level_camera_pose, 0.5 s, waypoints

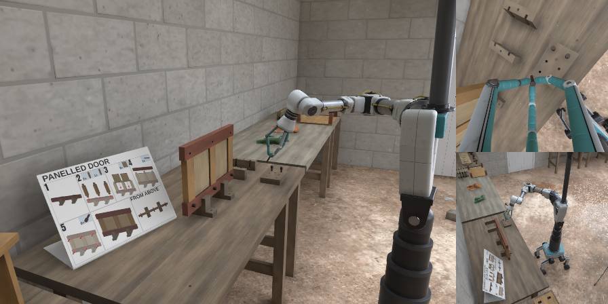R 205 472 1584, -38 91 17, 83 41 -37, 7, tips 0 -9 198, 10 6 198, -8 5 199. Base. Camera 1439, 0 28 96, 100 0 0
R551618646462591517583541463007t500500500i500500500m500500500 B500500500

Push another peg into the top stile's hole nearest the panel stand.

R540607636432567530561574472025t500520492i471482485m529486486
